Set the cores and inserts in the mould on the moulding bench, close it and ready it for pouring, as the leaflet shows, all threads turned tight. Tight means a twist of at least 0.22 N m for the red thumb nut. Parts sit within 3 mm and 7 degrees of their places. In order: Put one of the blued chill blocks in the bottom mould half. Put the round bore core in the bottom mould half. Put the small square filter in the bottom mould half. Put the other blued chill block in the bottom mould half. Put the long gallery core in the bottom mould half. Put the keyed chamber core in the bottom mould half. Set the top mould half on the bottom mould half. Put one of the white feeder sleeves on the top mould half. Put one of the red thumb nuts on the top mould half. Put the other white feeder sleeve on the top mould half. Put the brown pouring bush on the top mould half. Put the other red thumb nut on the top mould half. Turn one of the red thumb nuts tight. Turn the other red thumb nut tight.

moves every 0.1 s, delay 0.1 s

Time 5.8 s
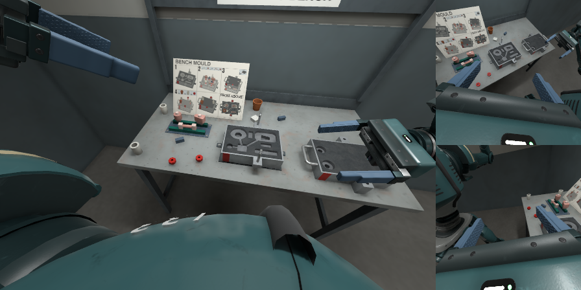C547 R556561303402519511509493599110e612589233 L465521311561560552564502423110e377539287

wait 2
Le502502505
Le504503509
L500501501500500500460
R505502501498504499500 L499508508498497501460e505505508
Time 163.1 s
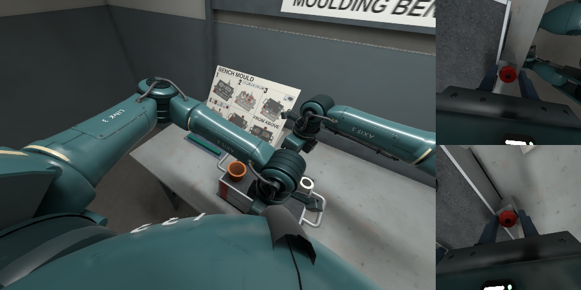C547 R562613335498600499574502567044e606551275 L528615288500600499451499413044e465549329

R500500500500449501500 L500500500500450500500
R500500500500449500500 L500500500500449500500
R500500500500450500500 L500501500500449500500
R500500500500449501500 L500500500501450500500e497513498
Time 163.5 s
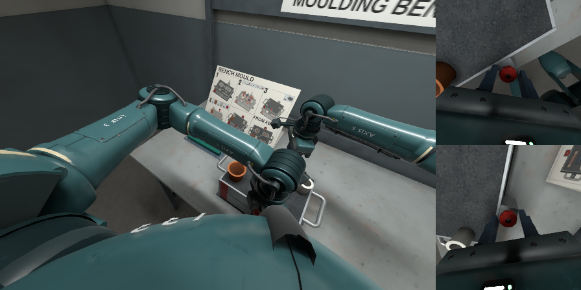C547 R562613335498600499497501600044e606550275 L528615288500600499535499406044e464555328

R500500500500448501500 L500500500501449500500
R501500500500449500500 L500500500500449500500
R500500500500449500500 L500500500500449500500
R500500500500449501500 L500501500500449500500
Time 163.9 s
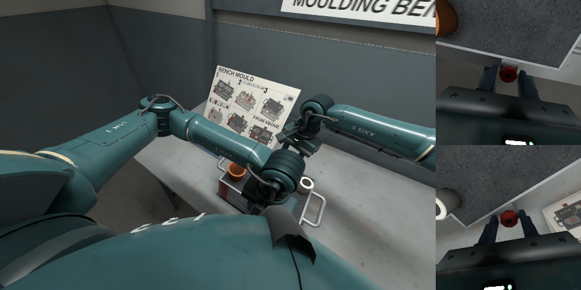C547 R562613335499600498428500569044e606549275 L528615288501600499591499458044e463561327

R500500500500450501500 L500500500500450500500
R500500500500451500500 L500500500501451500500
R500500500500456500500 L500500500501455500500
R500500500500464501500 L500500500500463500500
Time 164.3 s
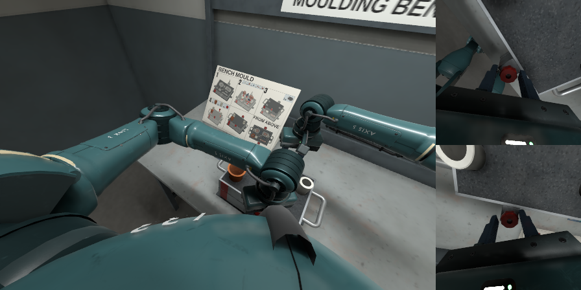C547 R562613335499600498400499510044e606548275 L528615288501600500597499523044e463565325

R500500500500476500500 L500500500500476500500
R500500500500489500500
hold
hold
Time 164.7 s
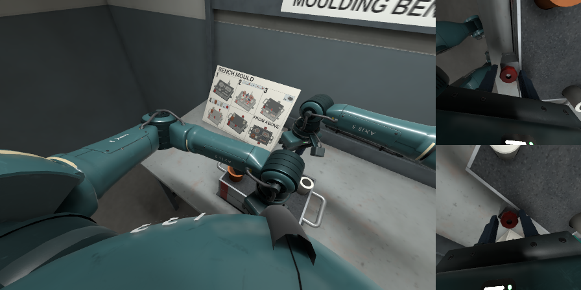C547 R562613335499600499404498472044e606548276 L528615288501600500582499557044e462568324

R500500500500501500460 L500500500500500500460
R500500500500501500460 L500500500500500500460
R500500500500500500460 L500500500500500500460
L500500500500500500467
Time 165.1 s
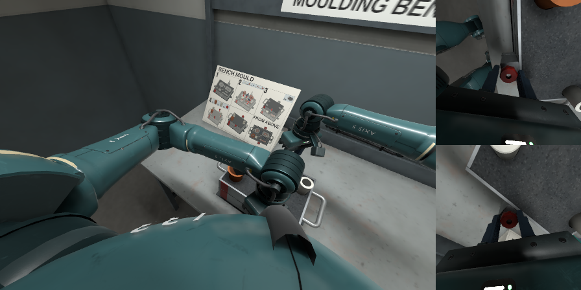C547 R562613335498600499404498473032e606548276 L528615288501600500582499557031e463568324

hold
hold
R502500500500504499500 L500500500500503501500
R502500500500516499500 L500500500500516501500
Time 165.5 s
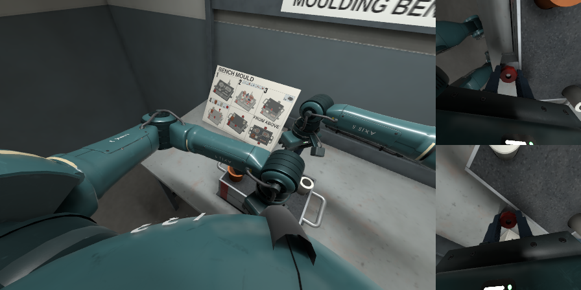C547 R562613335498600498404498473031e606548276 L528615288501600500582499557030e463568324

R502500500500530499500 L500500500500530500500
R502500500500542499500 L500500500500541501500
R502500500500549499500 L500500500500548501500
R502500500499552499500 L500500500500551501500
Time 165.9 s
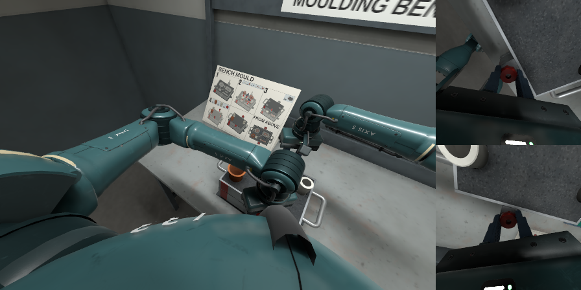C547 R562613335498600499402498522031e606549275 L528615288501600500599499510030e463564325

R502500500499552499500e500498500 L500500500500551501500
R502500500500553498500 L500500500500552501500
R502500500500553498500 L500500500501552501500
R502500500499553499500 L500500500501552501500
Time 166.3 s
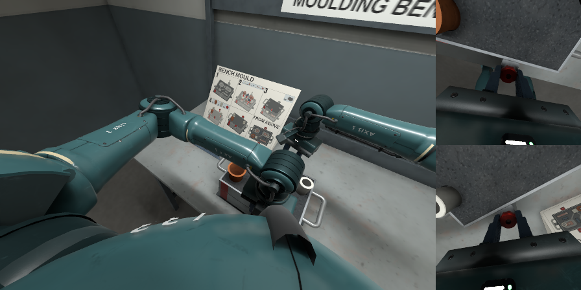C547 R562614335498600499446500584031e606549275 L528615288501600500578499437030e463559327

R502500500499553499500 L500500500501552501500
R503500500499553499500 L500500500501552501500
R503500499499553499500 L500500500501552501500
R502500499499553499500 L500500500502552501500
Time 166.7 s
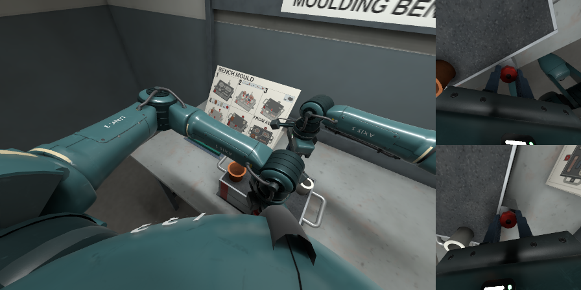C548 R562614336498600500531501595031e606551275 L528615288501600499501499400030e464553328

R502500499498553499500 L500500500502552500500
R502500499498553499500 L500500500502552500500
R502500499499553499500 L500500500502552500500e505486501
R502500499499553499500 L500500500502552500500
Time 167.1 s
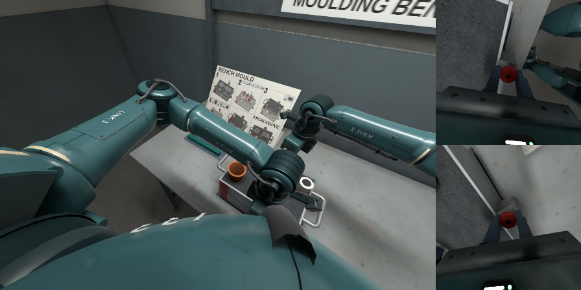C548 R562614336498600499585502553031e606552275 L528615288501600499437500423030e465550329

R502500499499552499500 L500500500502552500500
R502500499499552499500e500500500 L501500500501552500500
R502500499499553499500 L501500500501551499500
R502500499499553499500 L501500500501551499500
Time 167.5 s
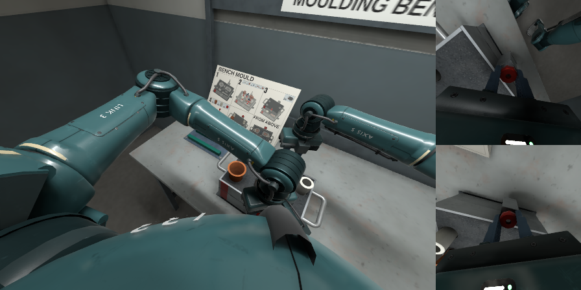C548 R562613336498600500598502478031e606553274 L528615288501600499400501490030e466545329

R502500499499553499500 L501500500501552499500
R501500499498553499500 L501500500501553499500
R501500499498553499500 L501500500501553499500e502490500
R501500499498552499500 L501500499501552499500
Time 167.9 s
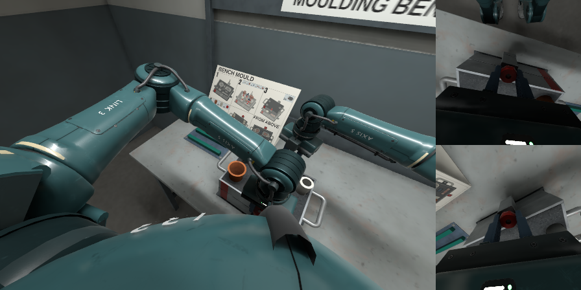C548 R562613336498600500552501415031e606554274 L528615288501600499423501564030e467542329

R501500499498550499500 L501500499500550500500
R501500499498548499500 L501500499500548500500
R501500499498544499500 L501500499500543500500
R501500500498536500500 L501500499500536500500
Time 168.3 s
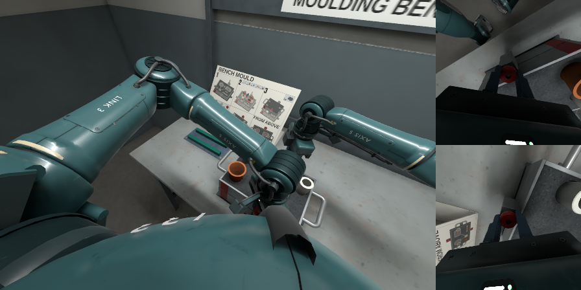C548 R562614336499600500481500402030e606556274 L528615288501600499487501599030e468539329

R501500500499526500500 L501500499500526500500
R501500500499514500500 L501500499500514500500
hold
hold
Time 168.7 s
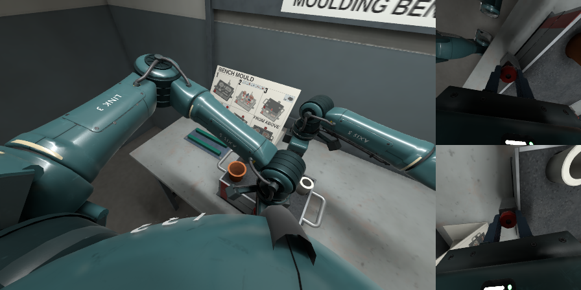C547 R562614336499600500451499413030e605557274 L528615288501600499519501598030e469538329

L500500500500500500500
hold
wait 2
R501500500499500500514 L500500500500499500514
hold
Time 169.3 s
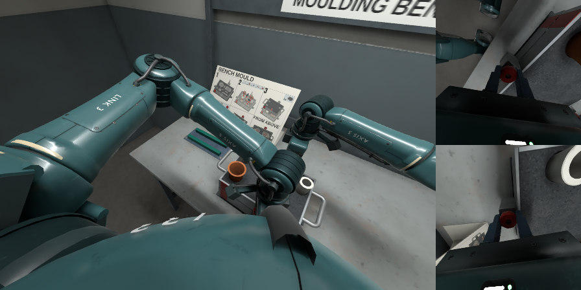C547 R562614336499600499450499413030e605557274 L528615288501600499519501598031e469538329

L500500500500500500500
hold
R499500500500498500500 L500500500500498500500
R500500500500487500500 L501500500500487500500
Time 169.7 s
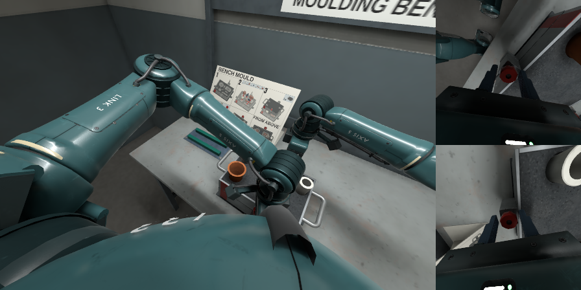C547 R562614336499600499451498413044e605557274 L528615288501600499519501598044e468538329

R500500500500473500500 L501500500500474500500
R500500500500461500500 L500500500500462500500
R500500499499453500500 L500500500500453500500
R500500500499450500500 L500500500500450500500
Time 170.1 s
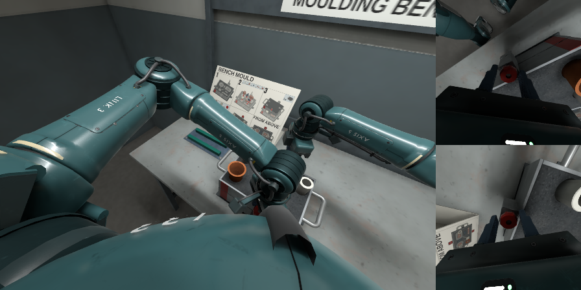C547 R562614336499600499494499400044e605556274 L528615288501600499474501596044e468539329

R500500500500450500500 L500500500501449500500
R500500500500450500500 L500500500500449500500
R500500500500449500500 L500500499500450499500
R500500500500449500500 L500500500500449500500
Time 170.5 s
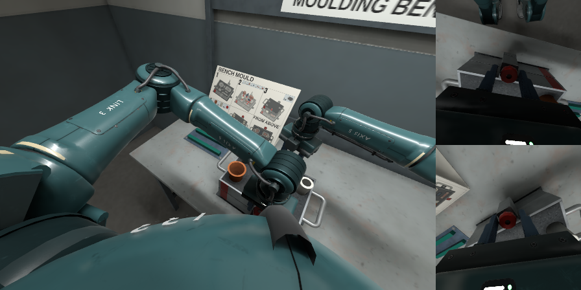C547 R562614336500600499565499424044e605554275 L528615288501600499414501551044e468542329

R500500500500449500500 L500500500500449500500
R501500500499449500500 L500500500500449500500
R501500501499450500500 L500500500500450500500
R500500501500450501500 L500501500500450500500
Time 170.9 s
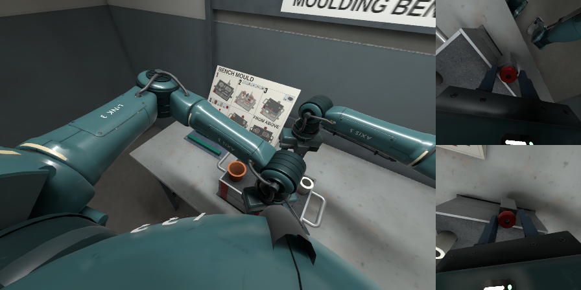C547 R563614336500600500600500501044e606552275 L528615287501600499406500467044e467546329

R500500500500449501500 L500500500500449500500
R500500500500449500500 L500500500500449500500
R500500500500449500500 L499500500500449500500
R500500500500450500500 L500500501501450500500
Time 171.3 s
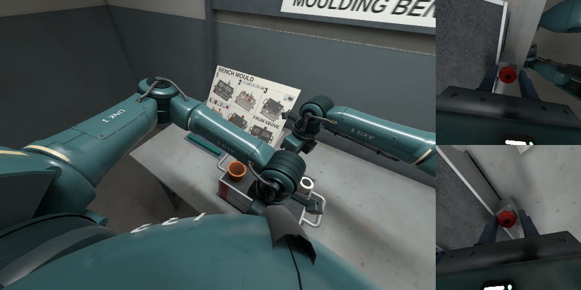C547 R562614336500600501577500564044e606551275 L528615287500600499448499415044e466549329

R500500500500450500500 L500500500500450500500
R500500500500449500500 L500500500500449500500
R500500500500449500500 L500500500500449500500
R500500500500449500500 L500500500500449500500
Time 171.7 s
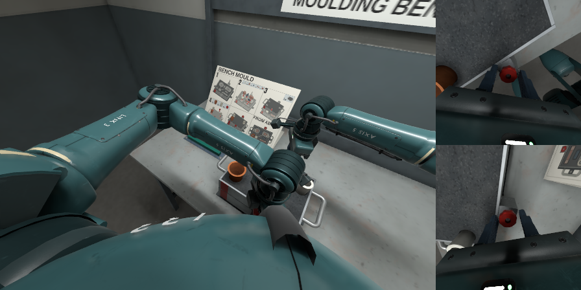C547 R562614336499600501502499600044e607550274 L528615288501600499531499405044e464554328

R500500500499449500500 L500500500500449500500e497515497
R500500500499449500500 L500500500500449500500
R500500500500448500500 L500501500500449500500
R500500500500449500500 L500501500500450500500
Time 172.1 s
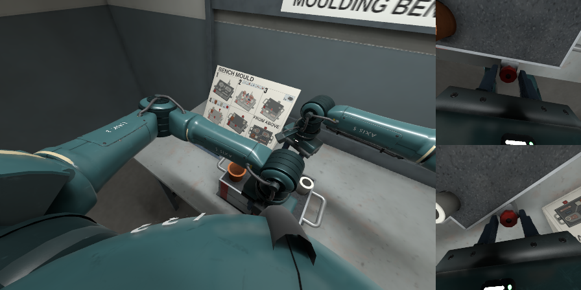C548 R562614336498600500431498572044e607549275 L528615288501600499589498454044e463560327

R500500499500449500500 L500500500500449500500
R499500500500450500500 L500500500500450501500
R500500500500451500500 L500500500500451501500
R500500500500458500500 L500500500500457500500
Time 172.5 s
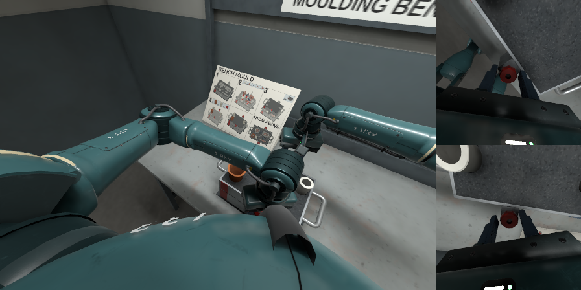C547 R562614336498600500401498514044e607548275 L528615288501600499598499518044e463564325

R500500500500467500500 L500500500500466500500
R500499500500480500500 L500500500501481500500
L500500499500493500500
L500500500500499500500
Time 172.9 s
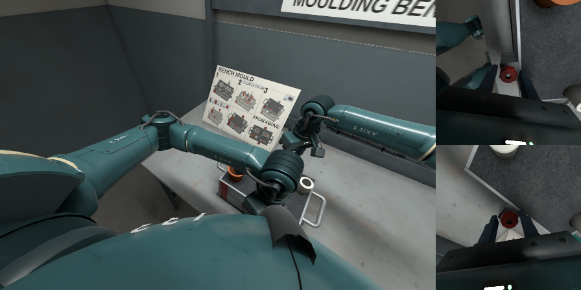C547 R562614336498600500404498473044e606548275 L528615288501600499583499556044e462568324

hold
R500500500500500500460 L500500500500501500460
R500500500500500500460 L500500500500500500460
R500500500500500500460 L500500500500500500460
